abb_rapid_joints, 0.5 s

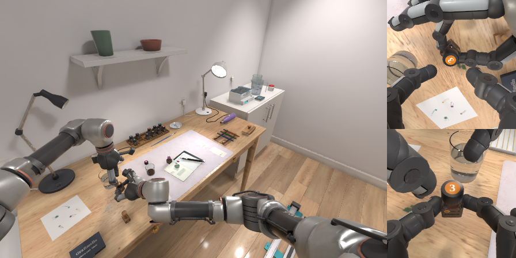R joints 42 19 -73 89 2 -34 133, 690 40 828, 70 55 -45, 66 -74 11, 17, tips 0 -18 143, 23 78 145, 0 17 146, -23 78 145. L joints 79 4 -75 39 -108 91 -154, 694 46 889, 0 0 -100, -99 13 0, 33, tips 0 26 145, 23 -100 131, 0 -24 146, -23 -100 131. Torso joints 672. Base. Camera 131 -38 1423, 76 -36 -53, -43 -90 0
T_ROB_R: MoveAbsJ [42.0,19.2,-72.9,89.2,2.5,-34.4,132.7], vmax, fine, tool0;
T_ROB_R: g_MoveTo 16.9;
T_ROB_R: Set_thumb [0.0,-17.7,143.4];
T_ROB_R: Set_index [23.0,78.1,145.2];
T_ROB_R: Set_middle [0.0,17.0,145.9];
T_ROB_R: Set_ring [-23.0,78.1,145.2];
T_ROB_L: MoveAbsJ [79.3,4.1,-74.8,39.2,-107.8,90.9,-153.7], vmax, fine, tool0;
T_ROB_L: g_MoveTo 32.5;
T_ROB_L: Set_thumb [0.0,26.0,144.8];
T_ROB_L: Set_index [23.0,-100.2,131.3];
T_ROB_L: Set_middle [0.0,-24.2,146.5];
T_ROB_L: Set_ring [-23.0,-100.2,131.3];
Set_torso [671.6];
Set_base [0.0,0.0,0.0];

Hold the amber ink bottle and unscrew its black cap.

T_ROB_R: g_MoveTo 1.9;
T_ROB_R: Set_thumb [0.0,11.3,127.4];
T_ROB_R: Set_index [23.0,77.7,145.4];
T_ROB_R: Set_middle [0.0,-28.9,114.0];
T_ROB_R: Set_ring [-23.0,77.7,145.4];
T_ROB_L: MoveAbsJ [77.1,3.2,-75.6,37.0,-108.7,87.5,-154.7], vmax, fine, tool0;
T_ROB_L: g_MoveTo 18.9;
T_ROB_L: Set_thumb [0.0,21.3,143.9];
T_ROB_L: Set_index [23.0,-102.1,129.5];
T_ROB_L: Set_middle [0.0,-17.5,145.0];
T_ROB_L: Set_ring [-23.0,-102.1,129.5];
Set_base [0.0,0.1,0.0];
